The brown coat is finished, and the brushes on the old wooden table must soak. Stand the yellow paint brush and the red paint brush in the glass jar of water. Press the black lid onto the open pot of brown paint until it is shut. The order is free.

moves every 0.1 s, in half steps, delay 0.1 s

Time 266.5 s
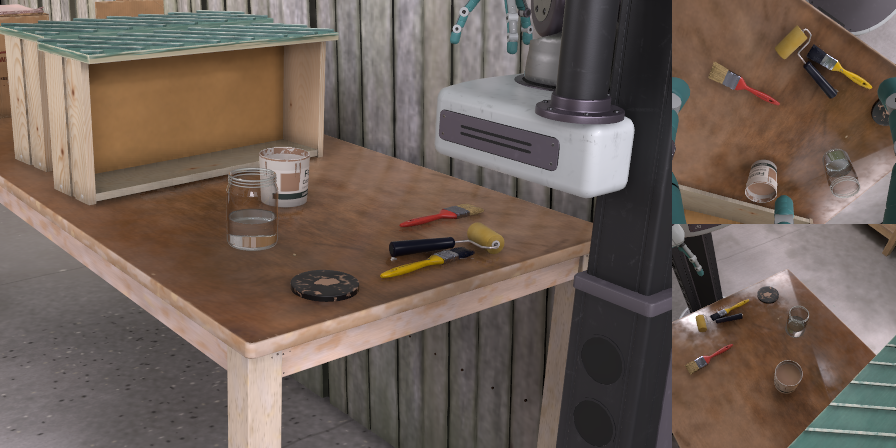C519 R562546609500600499421500439119t500431623i559534623m441534623e567456563

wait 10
R492504506503506500500
R481510513507516501500
R465520522511528502500
R447528534516540506500
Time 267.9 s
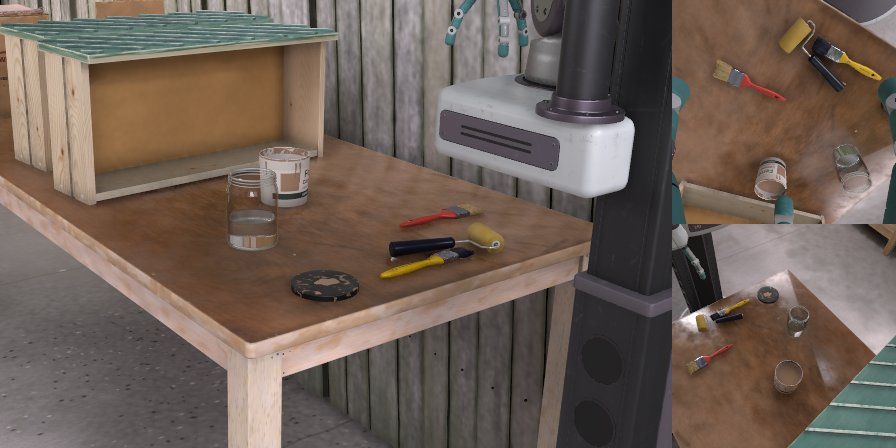C519 R559547611500600503416501446119t500431623i559534623m441534623e566457563

R434536543521552510500
R424540548522560517500
R420542550521564521500
R420542550520566526500
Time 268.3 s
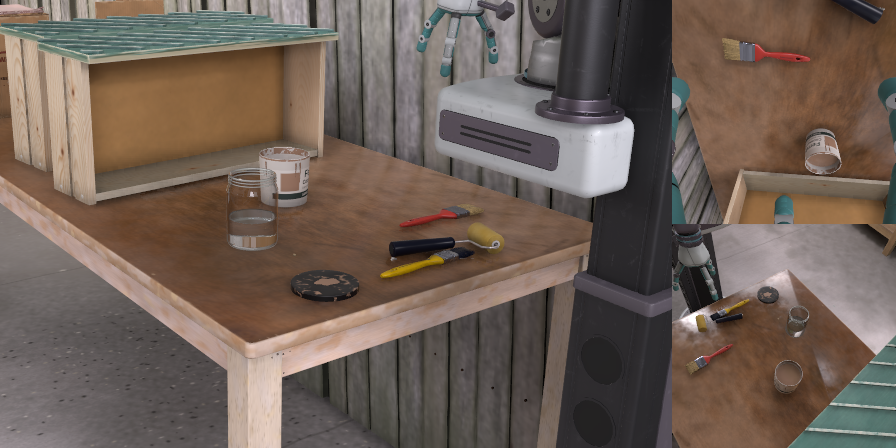C519 R546554619496599516403500477119t500431623i559534623m441534623e560461568

R419542551519566533500
R419542551517566536500
R418542548514566539500
R418542548512564545500
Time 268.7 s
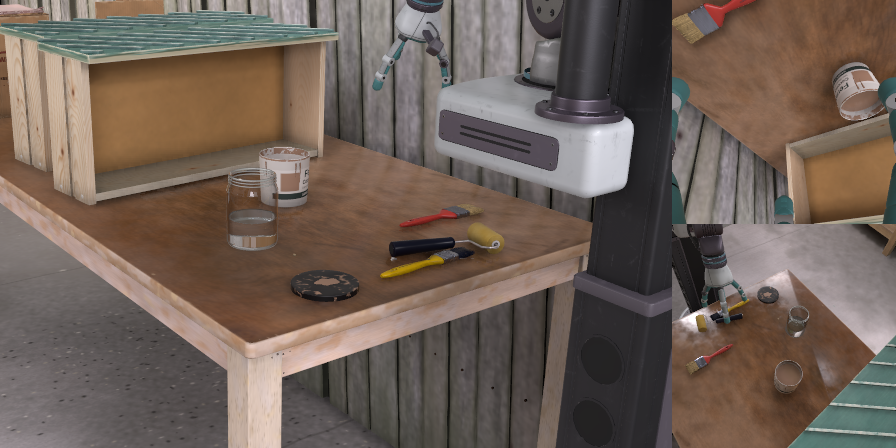C519 R527565632486593534408475530119t500431623i559534623m441534623e552469576

R418542548509564548500
R420542550506562551500
R420542550505562555500
R420542550503560558500
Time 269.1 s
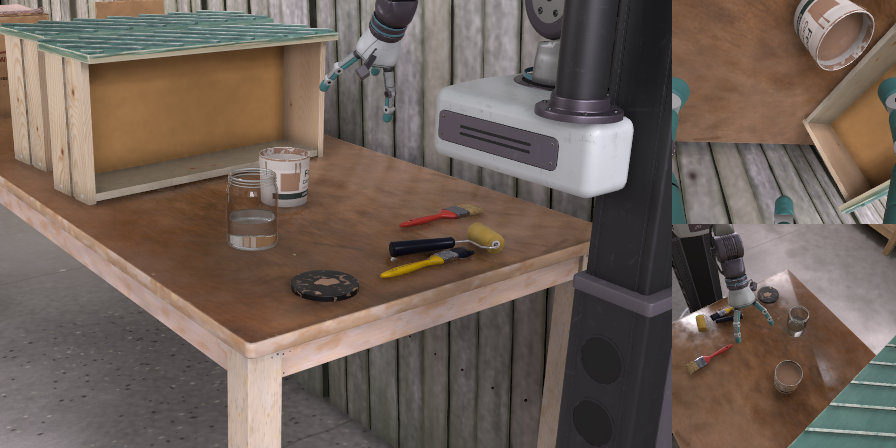C519 R512573642476585546439450561119t500431623i559534623m441534623e543481582

R420542550499558560500
R423544549496556563500
R423544549493552566500
R424544548492548567500
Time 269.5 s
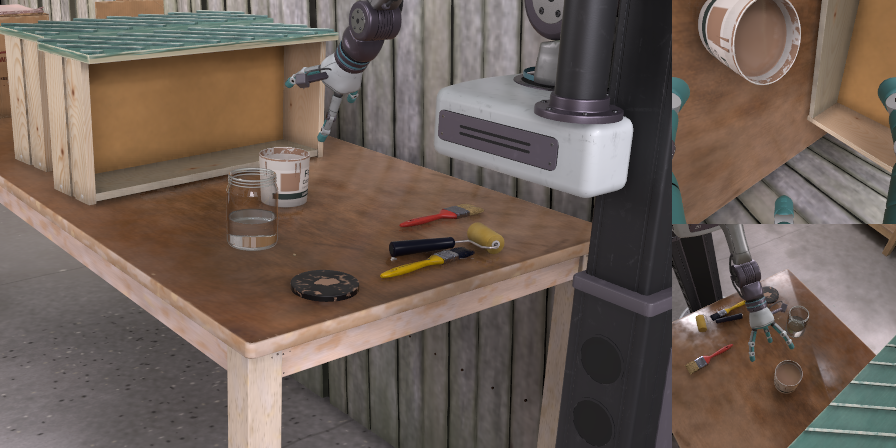C519 R494582653465573558496437577119t500431623i559534623m441534623e535498587

R434540543492542562500
R447534536492534552500
R463522524494522537500
R478514513497512524500
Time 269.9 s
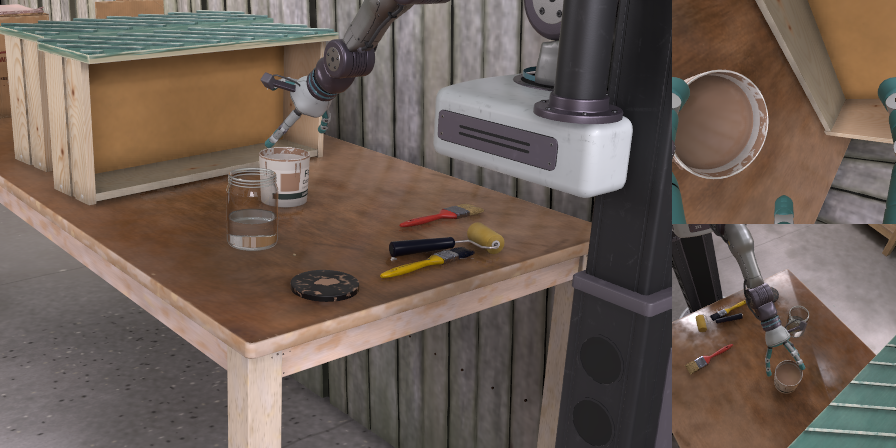C519 R478592663455560567549454574119t500431623i559534623m441534623e530520589

R492506506
R500500503500502503500
hold
R503498500
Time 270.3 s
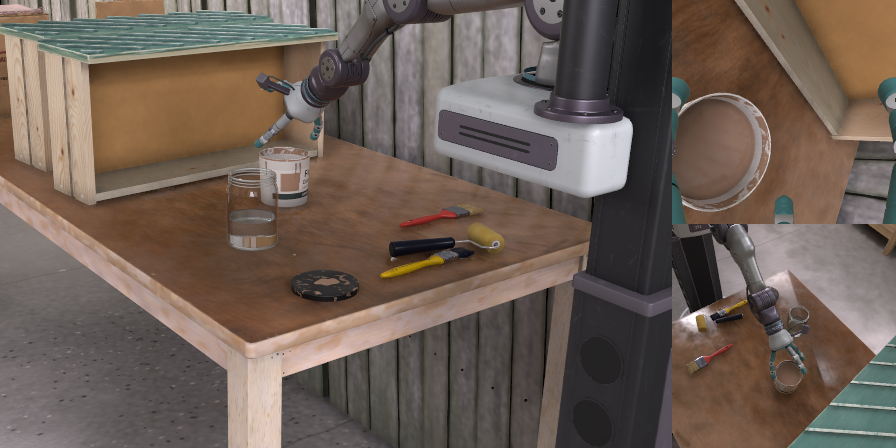C519 R476593665453557568555459573119t500431623i559534623m441534623e529526588

hold
hold
hold
R504496498
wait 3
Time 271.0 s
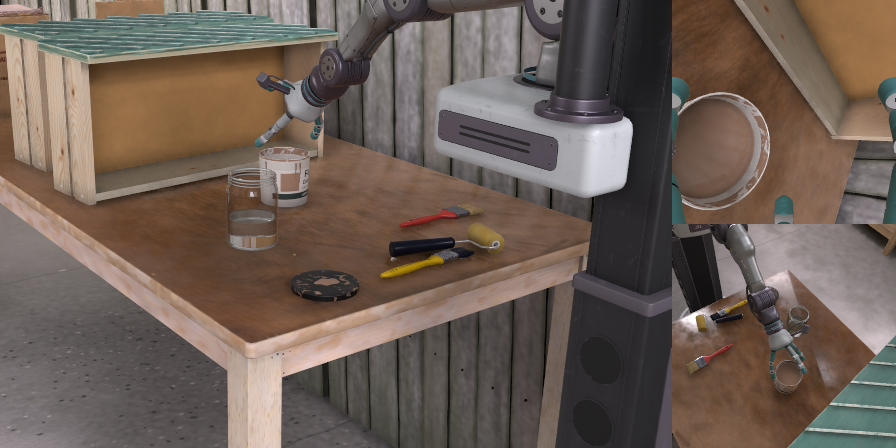C519 R476593664453557568555459572119t500431623i559534623m441534623e529526588

R501502498503500503500
R500504497508500507500
R498504496510498506500
R497502497509498505500
R500502497
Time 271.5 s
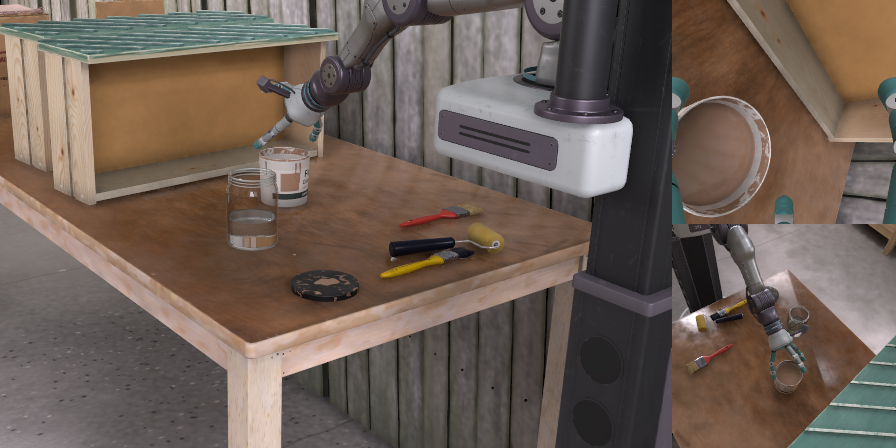C519 R476594664451552570556457571119t500431623i559534623m441534623e529527588

R501500498502500501500
hold
hold
R503504500
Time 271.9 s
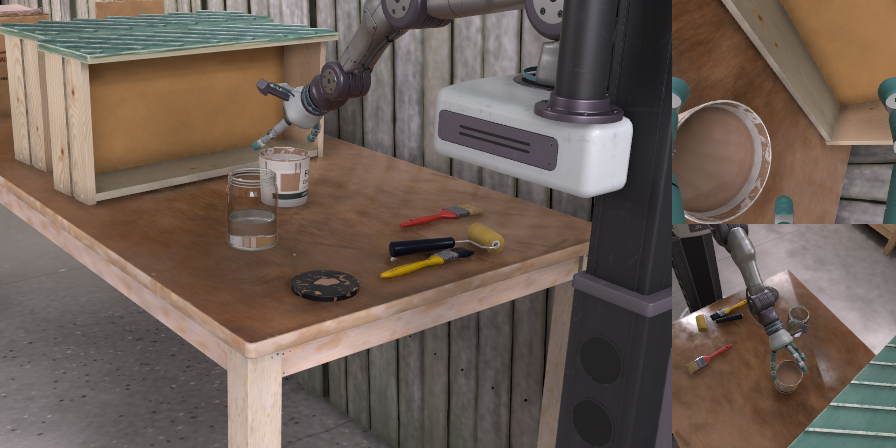C519 R475594664451550571556456570119t500431623i559534623m441534623e529528588

R501510498
R501516498
R501520498
R503524500
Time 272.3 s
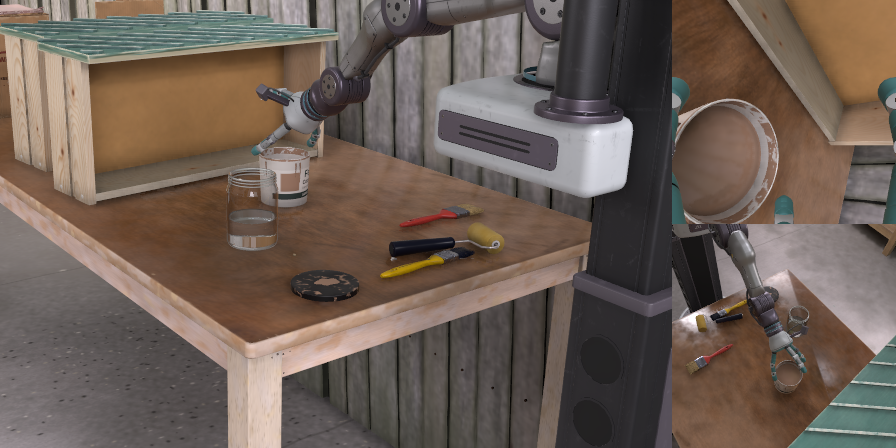C519 R475597664451550571556457570119t500431623i559534623m441534623e529531587

R503524500
R503520500
R503516500
hold
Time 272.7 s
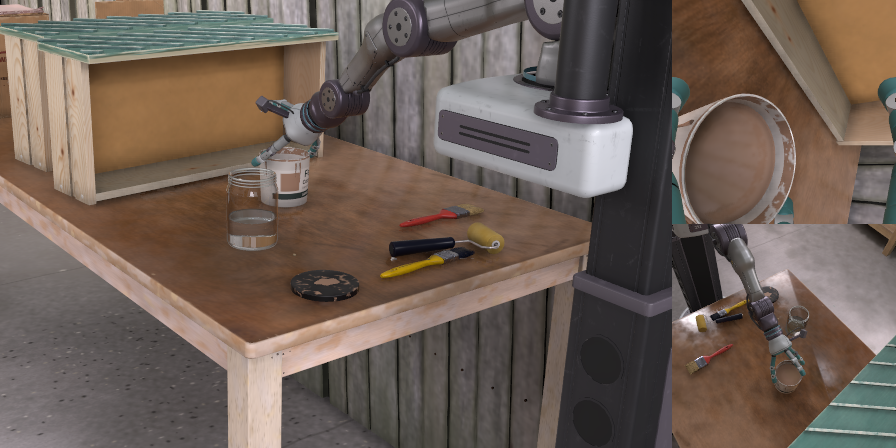C519 R475602664451550571556456570119t500431623i559534623m441534623e530538586

hold
hold
Rt500511500i490494500m510494500
Rt500512500
Rt500509500i494497500m506497500
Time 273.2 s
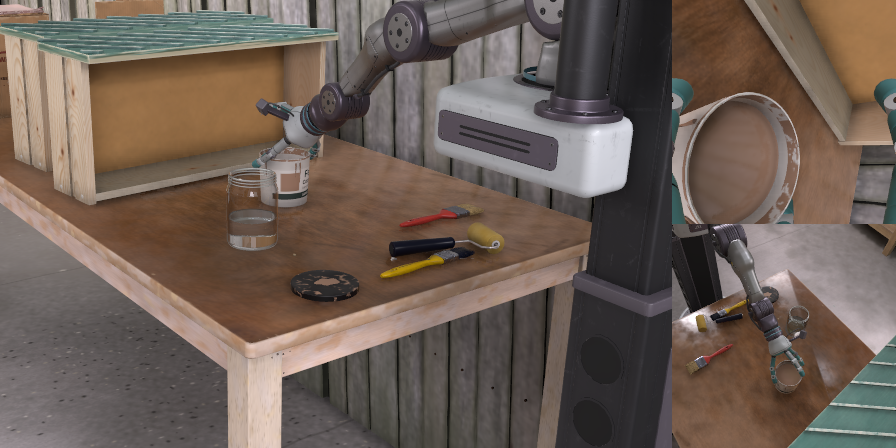C519 R475603664451550571556456570113t500437624i554531624m445532624e530540586

Rt500498501i500500502m502499502
Rt500500503i496497504m507496504
Rt500506503i488493504m513492504
hold
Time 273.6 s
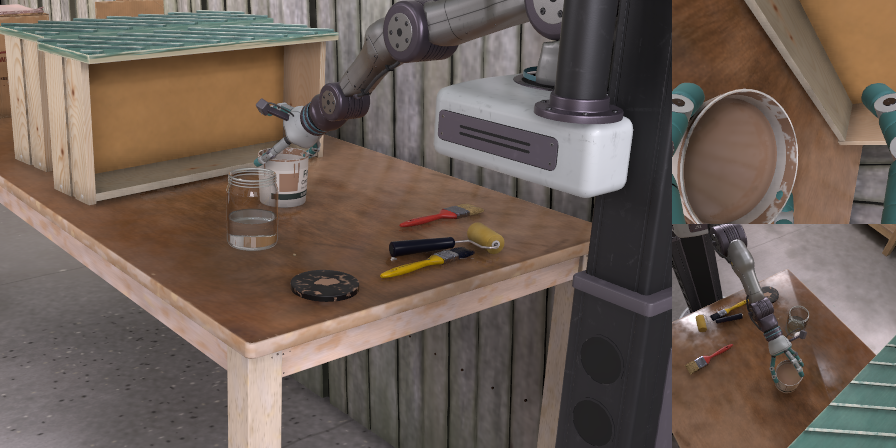C519 R475603664451550571556456570108t500439625i552530625m447531624e530540586

Rt500510500i488493500m514492501
R501498498t500510500
Rt500510500m514492501
Ri498499499m514492501
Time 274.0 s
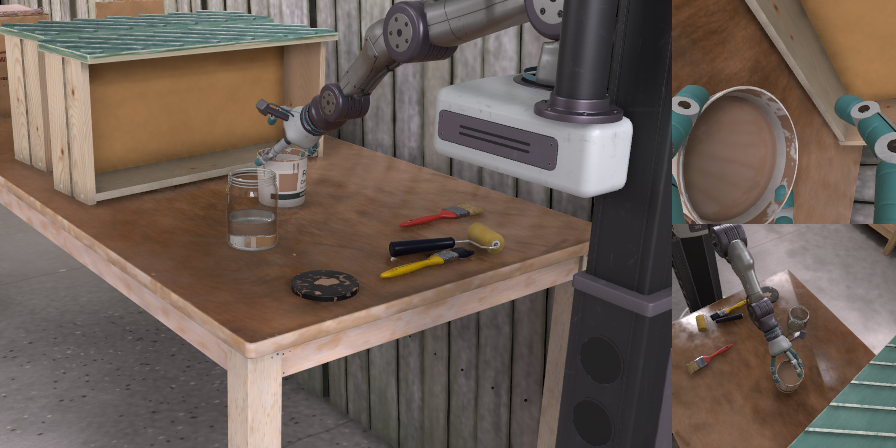C519 R475603664451550571556456570091t500442625i537521627m451528625e530540586

R503498497
R505496494m513492501
R508496491t500509501i502501500m511493501
R510498488t500506501i506503500m507495501
R516498482t500503500i509505499m504497500
